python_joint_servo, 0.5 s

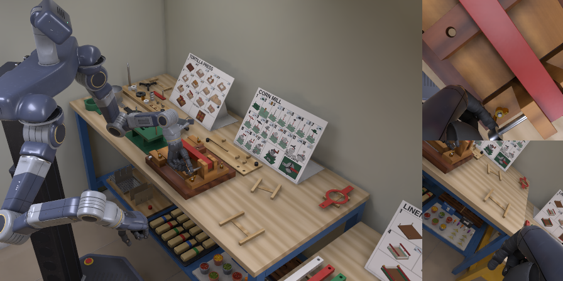R joints 95 52 -69 101 82 -89 -47, 386 -375 207, 1 0 -100, 71 70 1, 11, tips 15 29 124, 15 66 126, 6 43 74, -10 40 66, -22 39 59. L joints 52 23 -69 103 31 -88 161, 483 113 110, 62 -61 -50, 35 -35 87, 3, tips 15 -35 124, 16 -61 125, 7 -45 63, -10 -43 55, -22 -42 50. Torso joints 691. Base. Camera 707 -1273 1172, -8 83 -54, 99 11 1
right.servo_j([1.651, 0.911, -1.197, 1.770, 1.439, -1.555, -0.821])
right.gripper.move(0.011)
right.move_thumb(0.015, 0.029, 0.124)
right.move_index(0.015, 0.066, 0.126)
right.move_middle(0.006, 0.043, 0.074)
right.move_ring(-0.010, 0.040, 0.066)
right.move_little(-0.022, 0.039, 0.059)
left.servo_j([0.902, 0.404, -1.211, 1.795, 0.535, -1.533, 2.802])
left.gripper.move(0.003)
left.move_thumb(0.015, -0.035, 0.124)
left.move_index(0.016, -0.061, 0.125)
left.move_middle(0.007, -0.045, 0.063)
left.move_ring(-0.010, -0.043, 0.055)
left.move_little(-0.022, -0.042, 0.050)
torso.move(0.691)
base.move(0.000, 0.000, 0.000)

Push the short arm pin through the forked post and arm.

right.gripper.move(0.010)
right.move_middle(0.006, 0.044, 0.074)
right.move_ring(-0.010, 0.040, 0.065)
left.servo_j([0.891, 0.434, -1.182, 1.762, 0.565, -1.524, 2.783])
left.gripper.move(0.000)
left.move_thumb(0.017, -0.054, 0.117)
left.move_index(0.018, -0.043, 0.118)
left.move_ring(-0.010, -0.044, 0.055)
